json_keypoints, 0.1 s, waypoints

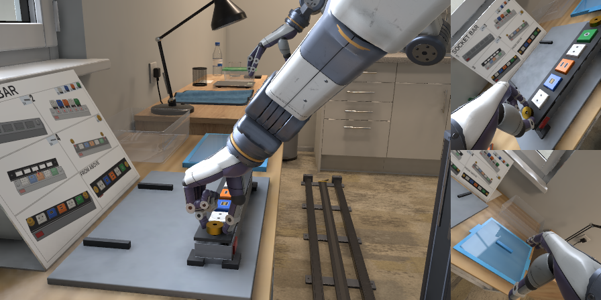R 309 -410 236, 0 0 -100, 100 0 0, 96, tips 15 -12 123, 21 106 124, 4 106 125, -13 107 122, -28 104 102. L 370 234 72, 1 2 -100, -93 36 0, 13, tips 16 -27 124, 15 -66 125, 7 -44 70, -10 -42 62, -22 -41 56. Base. Camera 275 823 368, 13 -95 -28, -99 -14 0
{"right": {"points": [309.2, -410.4, 355.8, 251.2, -410.4, 235.8, 367.2, -410.3, 235.8], "thumb": [14.9, -12.0, 123.1], "index": [21.1, 105.6, 124.2], "middle": [3.9, 106.3, 125.3], "ring": [-12.6, 106.7, 121.6], "little": [-28.1, 104.4, 102.2]}, "left": {"points": [369.0, 231.7, 191.9, 354.9, 240.1, 71.9, 385.6, 228.1, 71.9], "thumb": [16.5, -27.0, 123.9], "index": [15.3, -65.5, 124.9], "middle": [6.5, -44.4, 70.2], "ring": [-10.1, -41.9, 61.9], "little": [-21.7, -41.0, 55.9]}, "base": [0.0, 0.0, 0.000]}

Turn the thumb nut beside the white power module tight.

{"right": {"points": [308.8, -410.0, 356.5, 250.8, -410.1, 236.5, 366.8, -410.0, 236.5]}, "left": {"points": [368.8, 232.4, 192.5, 360.7, 238.4, 72.5, 379.3, 231.2, 72.6], "thumb": [13.6, -42.1, 120.8], "index": [17.4, -49.2, 121.0], "middle": [6.5, -44.4, 69.4], "ring": [-10.2, -41.9, 61.3], "little": [-21.0, -41.0, 55.1]}, "base": [-0.2, 0.3, -0.001]}
